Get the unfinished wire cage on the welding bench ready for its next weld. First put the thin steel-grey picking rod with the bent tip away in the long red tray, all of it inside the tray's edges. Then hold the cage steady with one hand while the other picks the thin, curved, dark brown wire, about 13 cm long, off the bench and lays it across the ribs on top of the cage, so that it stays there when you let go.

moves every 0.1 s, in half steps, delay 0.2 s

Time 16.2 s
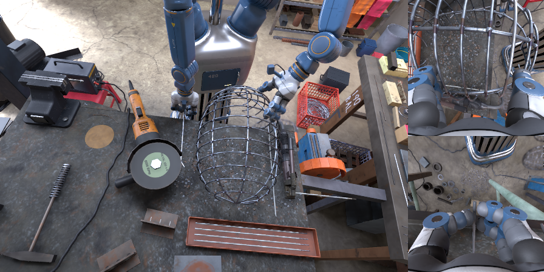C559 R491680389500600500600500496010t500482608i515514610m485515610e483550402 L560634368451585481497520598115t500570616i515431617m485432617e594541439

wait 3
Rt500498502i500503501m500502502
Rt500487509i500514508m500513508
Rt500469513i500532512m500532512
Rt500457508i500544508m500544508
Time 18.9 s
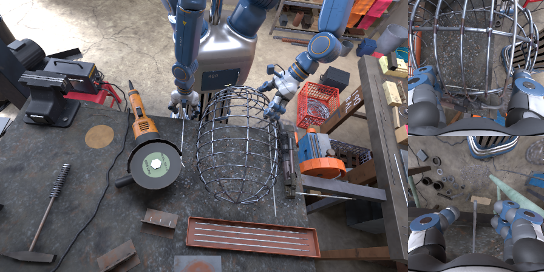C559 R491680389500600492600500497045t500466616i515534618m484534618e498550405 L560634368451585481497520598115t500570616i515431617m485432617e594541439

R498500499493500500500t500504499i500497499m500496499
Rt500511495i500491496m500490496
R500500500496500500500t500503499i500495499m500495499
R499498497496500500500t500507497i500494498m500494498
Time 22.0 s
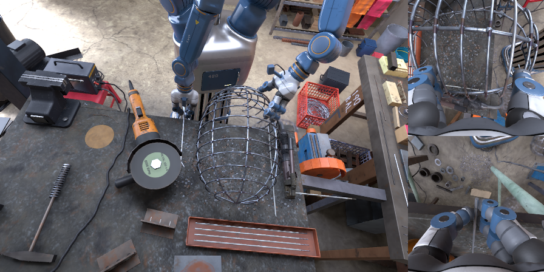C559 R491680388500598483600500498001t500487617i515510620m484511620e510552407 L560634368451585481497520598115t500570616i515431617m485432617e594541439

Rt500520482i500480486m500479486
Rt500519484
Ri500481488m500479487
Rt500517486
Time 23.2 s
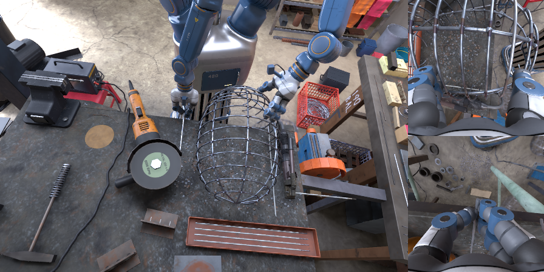C559 R491678388500598482600500499000t500489614i515509620m484509620e508549409 L560635368451585481497520598115t500570616i515431617m485432617e594541439

R500486500500498500500
hold
hold
hold
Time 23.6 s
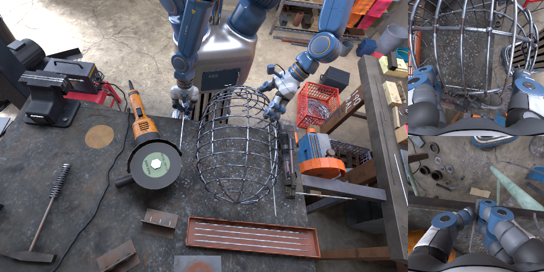C559 R491675388500598482600500501000t500489614i515509620m485509620e505546411 L560634368451585481497520598115t500570616i515431617m485432617e594541439

R499506502500502500500
R499514502
R500520500500502500500e526524488
R500522500500504500500
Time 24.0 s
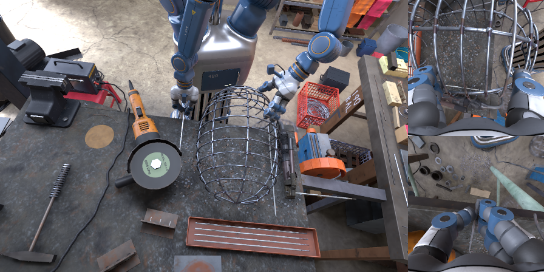C559 R491676388500598482600500500000t500489614i515509620m485509620e507548410 L560634368451585481497520598115t500570616i515431617m485432617e594541439

R500518500
R500512500t500513491i500485491m500483490
Rt500505497i500494497m500494497
Rt500499500i500500499m500500499
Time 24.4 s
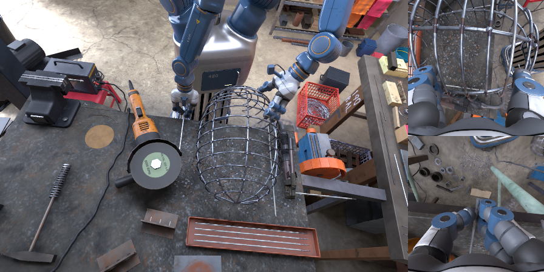C559 R491680388500598482600500499000t500489614i515509620m485509620e511553407 L560635368451585481497520598115t500570616i515431617m485432617e594541439

Rt500499500i500502497m500502497
Rt500499499i500504498m500504498
Rt500498499i500504497m500504497
Rt500496500i500509500m500509500
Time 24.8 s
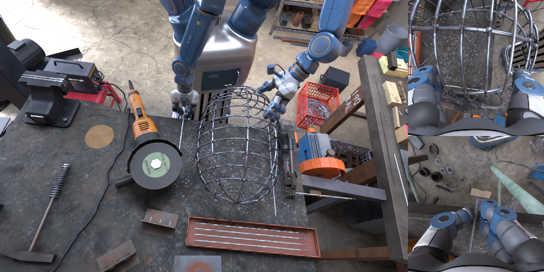C559 R491680388500598482600500498002t500487615i515511619m484511619e511553407 L560635368451585481497520598115t500570616i515431617m485432617e594541439

Rt500494501i500506499m501507499
Ri500504500m500504500
Rt500497501
R501500503503500499500
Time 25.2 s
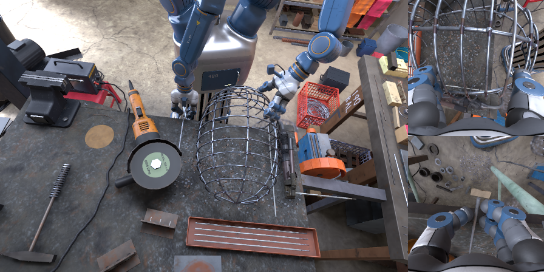C559 R491680388500598482600500498013t500481615i515517617m485517617e511553407 L560635368451585481497520598115t500570616i515431617m485432617e594541439

R502500504507502500500
R502498501514504499500
R499496502517504499500
R498494496514502499500
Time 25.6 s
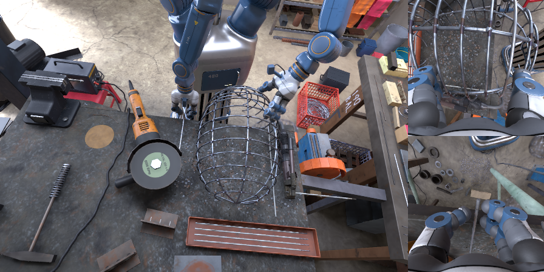C559 R491680388500599490600500496014t500481616i515517617m484518617e503551405 L561635368451585481497520598115t500570616i515431617m485432617e594541439

R499494495
hold
hold
hold
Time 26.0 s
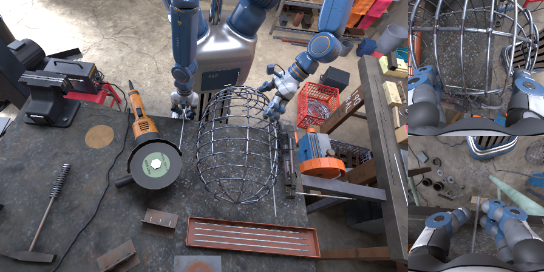C559 R491679387500600495600500496014t500481616i515517617m484518617e489549404 L560634368451585481497520598115t500570616i515431617m485432617e594541439

R502502501507506500500
R502504501512512500500
hold
hold
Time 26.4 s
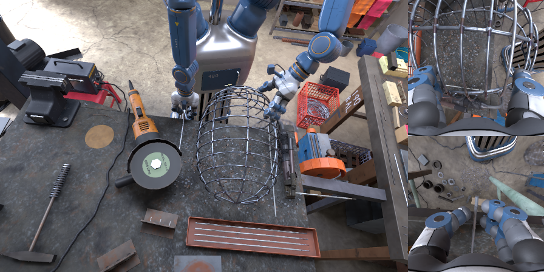C559 R491680387500600499600500491014t500481616i515517617m484518617e482550402 L560634368451585481497520598115t500570616i515431617m485432617e594541439

hold
hold
R500500500t500502500i500497500m500497500
Rt500505500i500495500m500494500
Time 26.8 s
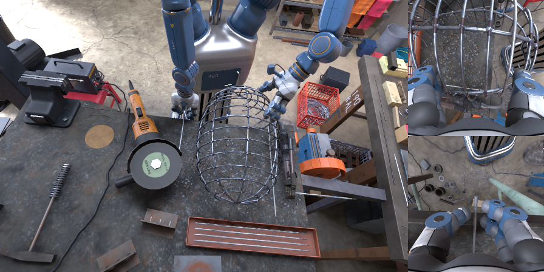C559 R492680387500600500600500491014t500481616i515517617m484518617e481550402 L561634368451585481497520598115t500570616i515431617m485432617e594541439

Ri500494501m500494501
Rt500505500i500493502m500493502
Rt500505500i500493501m500493501
Rt500505500i500493500m500493500
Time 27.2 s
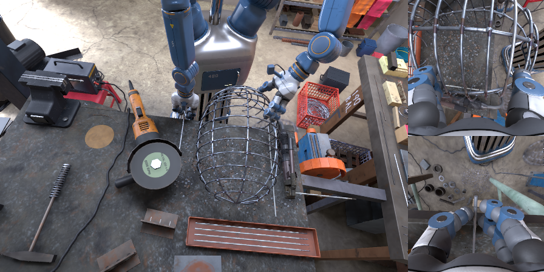C559 R492680387500600500600500491006t500485616i515513619m484513619e481550402 L560635368451585481497520598115t500570616i515431617m485432617e594541439

Rt500501500m500496499
Rt500508495i500492496m500491495
Rt500515488i500485490m500484490
Rt500521482i500481486m500481486
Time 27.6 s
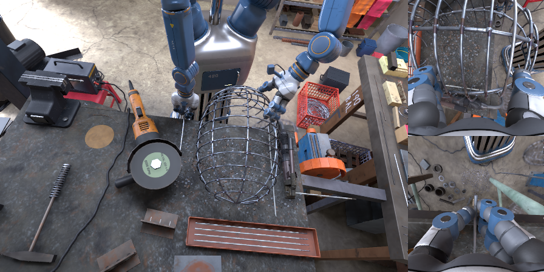C559 R492680387500600500600500491000t500487617i515510620m484510620e481550402 L560634368451585481497520598115t500570616i515431617m485432617e594541439

hold
Ri500479487m501481488
R500494500t500519485
R500490500m501479487
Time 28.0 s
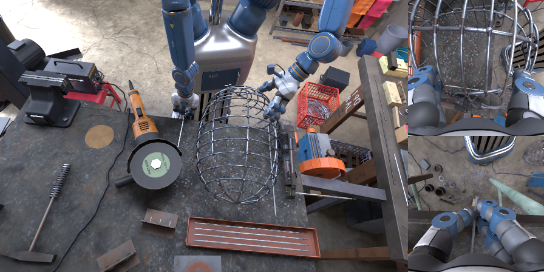C559 R492680387500600500600500491000t500489614i515510620m484510620e481550402 L560635368451585481497520598115t500570616i515431617m485432617e594541439

R499486502
R499482502500498500500
R500478500500496500500
R500480500500496500500
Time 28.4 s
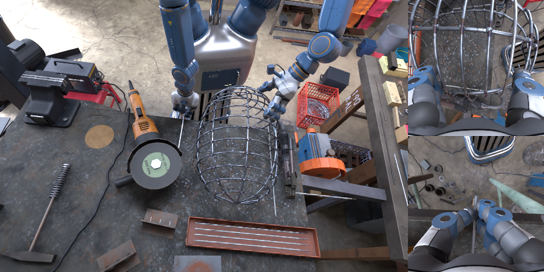C559 R491677387500600500600500491000t500489615i515509620m484509620e478548404 L560634368451585481497520598115t500570616i515431617m485432617e594541439

R500486500
hold
hold
hold
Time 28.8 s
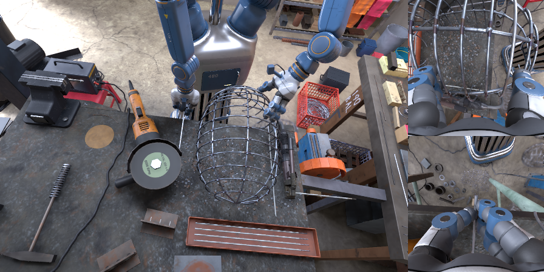C559 R492674387500600500600500493000t500489615i515509620m484509620e475546406 L560634368451585481497520598115t500570616i515431617m485432617e594541439

R495488511500494500500
R489476522500488500500
R487468525500486500500
R488462523498486499500
R491452518497488501500
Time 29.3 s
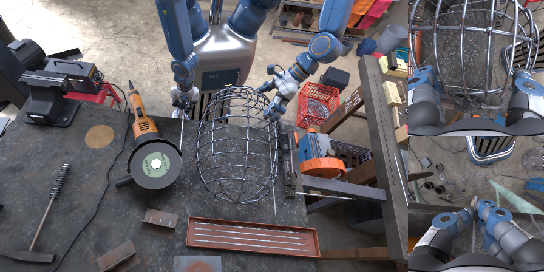C559 R490670391500600500600500500000t500489615i515509620m484509620e472543410 L560634368451585481497520598115t500570616i515431617m485432617e594541439

R493444512496492500500
R492434505496496500500
R490428497493496500500t500518486i500478486m500479486
R489430487491496499500
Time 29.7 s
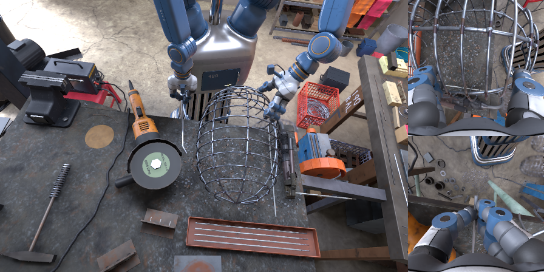C559 R488660393500600497600500507000t500489615i515509620m484509620e464535422 L560635368451585481497520598115t500570616i515431617m485432617e594541439

R489434472488496500500
R483446447483494501500
R477458425478492501500
R475470414477490500500
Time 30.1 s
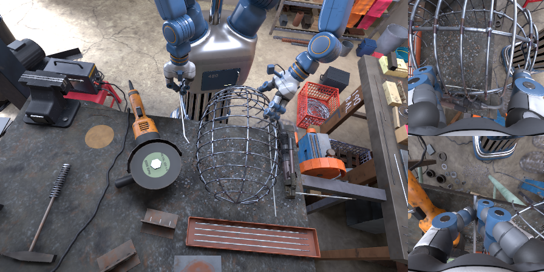C559 R486645389500599489600501510000t500489615i515508619m485509620e459530435 L560634368451585481497520598115t500570616i515431617m485432617e594541439

R475474410474490501500
R475476410474490501500
R478476409476490502500
R482480407478486505500
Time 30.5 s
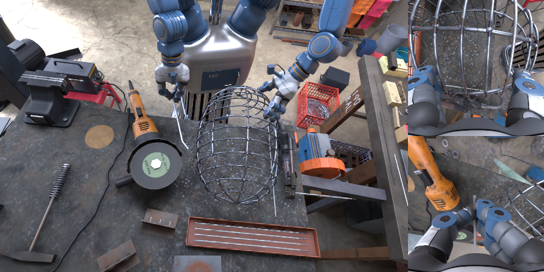C559 R480638370501596472599504517000t500489615i515508619m485509620e458530434 L560635368451585481497520598115t500570616i515431617m485432617e594541439

R488486404479480508500
R497490405481476512500
R504494404485472514500
R507496404486470515500
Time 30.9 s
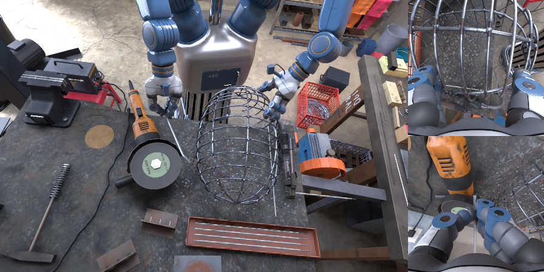C559 R477635349502590457595512528000t500489615i515508619m485509620e459534426 L560634368451585481497520598115t500570616i515431617m485432617e594541439

R507496404485470517500
R509496405485470517500
R510498406487470518500
R512500407487470518500
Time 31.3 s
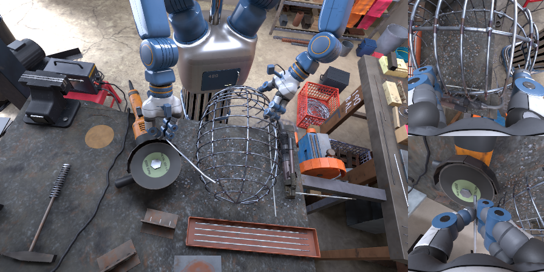C559 R478634328501586449585526546000t500489615i515508619m485509620e460542414 L560635368451585481497520598115t500570616i515431617m485432617e594541439

R517502410489470519500t500518486i500480487m500477485
R525508419491472523500
R534514429492474525500
R542516434493474526500
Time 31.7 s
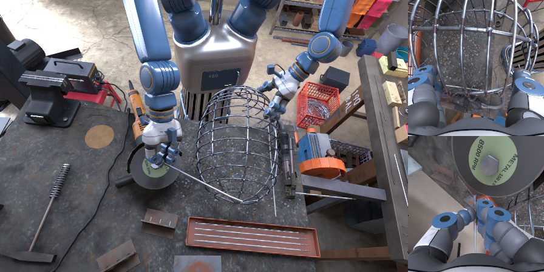C559 R480634308502582442568542561000t500489615i516508619m485509620e462553402 L560635368451585481497520598115t500570616i515431617m485432617e594541439

R544518438495476527500
R546518439497476528500
R545520441497476528500
R544522443496478526500
